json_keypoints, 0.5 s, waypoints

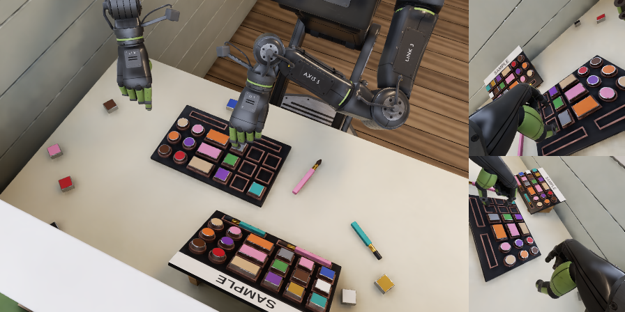R 493 -271 123, 0 0 -100, 82 57 0, 26, tips 15 18 124, 15 75 125, 6 44 74, -10 40 66, -22 39 59. L 466 -27 81, 1 2 -100, -100 -4 -1, 24, tips 16 -20 124, 16 -74 125, 7 -44 72, -9 -41 62, -21 -39 57. Base. Camera 1008 226 965, -47 -24 -85, -45 89 0
{"right": {"points": [492.0, -271.6, 242.6, 473.8, -284.4, 122.5, 511.3, -258.1, 122.7], "thumb": [15.1, 18.4, 124.4], "index": [14.9, 74.9, 125.2], "middle": [6.1, 43.6, 74.2], "ring": [-10.0, 39.9, 65.9], "little": [-21.7, 39.2, 59.3]}, "left": {"points": [465.8, -30.2, 201.4, 444.4, -28.2, 81.3, 488.6, -26.6, 81.5], "thumb": [15.6, -19.7, 124.4], "index": [15.6, -74.0, 125.4], "middle": [6.5, -43.7, 71.5], "ring": [-9.5, -40.6, 62.2], "little": [-21.2, -39.1, 56.6]}, "base": [0.0, 0.0, 0.000]}

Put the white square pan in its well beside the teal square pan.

{"right": {"points": [492.1, -270.9, 243.0, 473.6, -284.0, 122.9, 511.5, -257.4, 123.1], "thumb": [15.2, 17.9, 124.4], "index": [14.8, 74.9, 125.1], "middle": [6.0, 43.6, 74.3], "ring": [-10.0, 40.0, 66.1], "little": [-21.5, 39.2, 59.4]}, "left": {"points": [535.0, 97.3, 266.0, 514.3, 83.5, 146.4, 559.0, 89.6, 146.5], "thumb": [15.4, -19.5, 124.3], "index": [14.7, -74.7, 125.4], "middle": [6.5, -43.8, 73.2], "ring": [-10.0, -40.5, 65.9], "little": [-21.3, -39.2, 59.3]}, "base": [0.1, 0.1, 0.000]}
